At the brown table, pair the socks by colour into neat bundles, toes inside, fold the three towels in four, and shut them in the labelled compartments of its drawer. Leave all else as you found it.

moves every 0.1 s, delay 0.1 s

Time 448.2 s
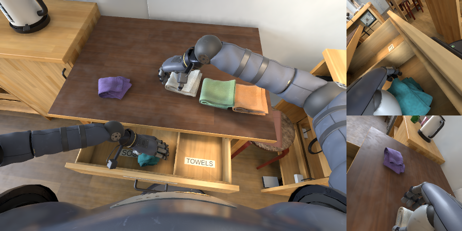C562 R498628350499600499415500553050t515514625i521579625m504579625r487580622l472582609e591586302 L475681296500600500401501514096t515521618i521385619m504385620r488384616l472387596e387597274 E500562

L500482500
L500478499e493489502
L499478496e492488501
L499480492
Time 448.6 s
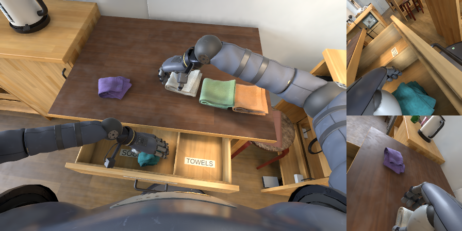C562 R498628350499600499415500553050t515514625i521579625m504579625r487580622l472582609e591586302 L475674296500600500401500513096t515521618i521385619m504384620r488384616l472387596e384594274 E500562

L498485485
L498491480
L498495480
L498497482
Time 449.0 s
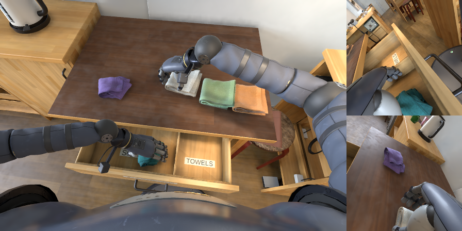C562 R498628350499600499415500553050t515514625i521579625m504579625r487580622l472582609e591586302 L474667290500600500401500513096t515521618i521385619m504384620r488384616l472387596e380591272 E500562

L498499486
L499500491
L500500495
L500500498
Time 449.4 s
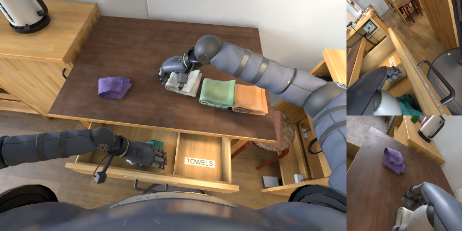C562 R498628350499600499415500553050t515514625i521579625m504579625r487580622l472582609e591586302 L473666284501600500401501513096t515521618i521385619m504384620r488384616l472387596e379590269 E500562

hold
hold
L499500499
L499500497
L500500494
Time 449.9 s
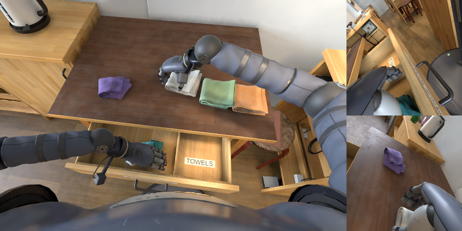C562 R498628350499600499415500553050t515514625i521579625m504579625r487580622l472582609e591586302 L473667283500600500401501513096t515521618i521385619m504384620r488384616l472387596e378590268 E500562

L500500494
L499500495
L499500495
L499500494
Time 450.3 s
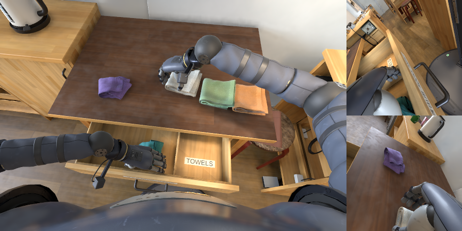C562 R498628350499600499415500553050t515514625i521579625m504579625r487580622l472582609e591586302 L473667280500600500401500513096t515521618i521385619m504384620r488384616l472387596e378590267 E500562

L500500493
L500500492500500501500
L499500491i503501501
L499500490500501500500
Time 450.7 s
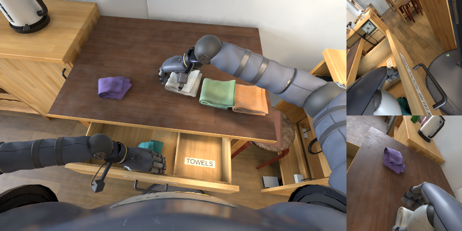C562 R498629349499600499415500553050t515514625i521579625m504579625r487580622l472582609e591586302 L472666279500600500401500512096t514521618i517385618m504384620r488384616l472387596e377590265 E500562

L499501489
L499501487
L499501486t504500500i507501501
L499501487i508501501
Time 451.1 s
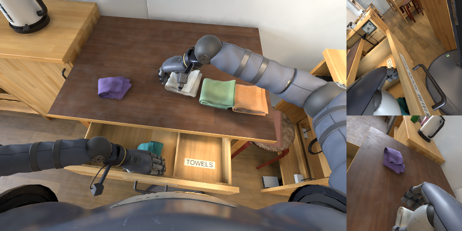C562 R498629349499600499415500553050t515514625i521579625m504579625r487580622l472582609e591586302 L472666277500600500401500511096t512521618i515385619m503384620r488384616l472387596e376590264 E500562

L499501487t505500500i509501500
L499501487i509501500
L499501487t505500500i510500500
L499500487i510500501
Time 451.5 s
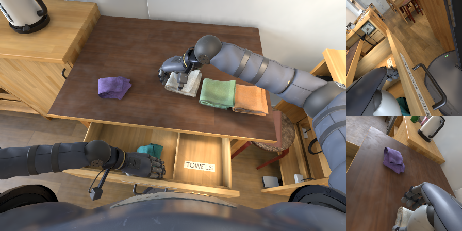C562 R498629349499600499415500553050t515514625i521579625m504579625r487580622l472582609e591586302 L472666274500600500401500511096t514521618i517386618m504384620r488384616l472387596e376590262 E500562

L499500487t505501500i511500501
L499500487t505501500i511500501
L499501487i512501501
L499501487
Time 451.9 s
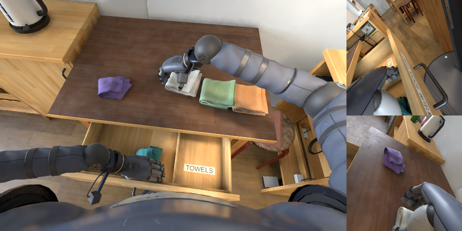C562 R498629349499600499415500553050t515514625i521579625m504579625r487580622l472582609e591586302 L472666272501600500401500511096t516521618i520385619m504384620r488384616l472387596e375590261 E500562

L499501486
L499501486t502500500i509501500
L498500487t501500500
L499501487
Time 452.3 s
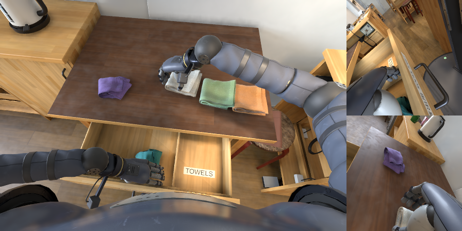C562 R498629349499600499415500553050t515514625i521579625m504579625r487580622l472582609e591586302 L471666269501600500401501511096t518522618i522385619m504384620r488384616l472387596e375590259 E500562

L499501487
L499500487t501500500
L499501487i508500501
L499501488t501500500
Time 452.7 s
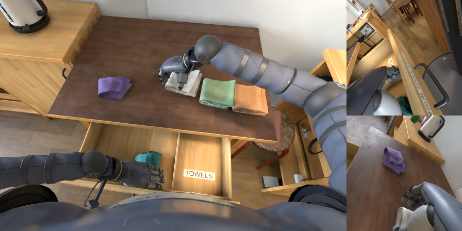C562 R498629349499600499415500553050t515514625i521579625m504579625r487580622l472582609e591586302 L471666267501600500401501511096t517521618i522386619m504384620r488384616l472387596e374590258 E500562

Lt500500499
Lt501500500i507501500
Li507502500
Li507500499m500499499
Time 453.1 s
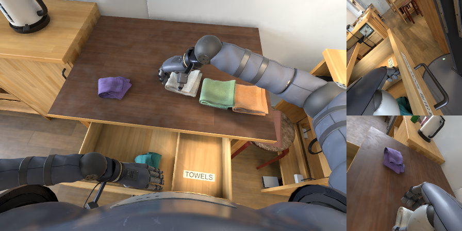C562 R498629349499600499415500553050t515514625i521579625m504579625r487580622l472582609e591586302 L471666266501600500401501511096t517522617i522385619m504384620r488384616l472387596e374590257 E500562

L500498498t505509497i508493495m500493495r500493495l500495495
L500494505t502510496i508491494
L501487514t499508495i506491493
L501479522t496502498i504494495
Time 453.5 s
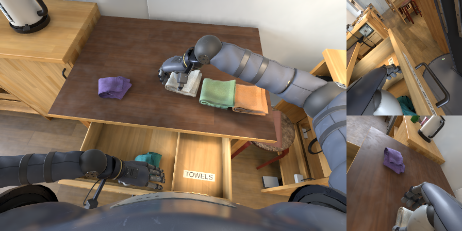C562 R498628350499600499415500553050t515514625i521579625m504579625r487580622l472582609e591586302 L471665268500600500401500512096t520530615i527379614m504378616r488378612l472385594e374589259 E500562

L498473525t496498499i496499499l499497497
L495470523t496497500i493502502
L493469521t499498500i493503502l499497497
L491469519
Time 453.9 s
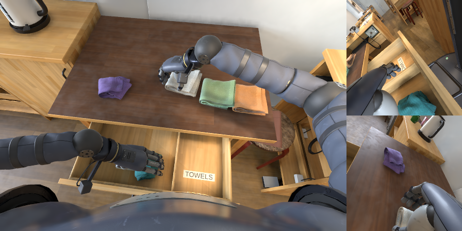C562 R498628350499600499415500553050t515514625i521579625m504579625r487580622l472582609e591586302 L469652278500600500401500513096t514529613i524377613m504377615r488377611l472384593e373584263 E500562

L490470521
L489474525
L488478528i500500501
L486480529
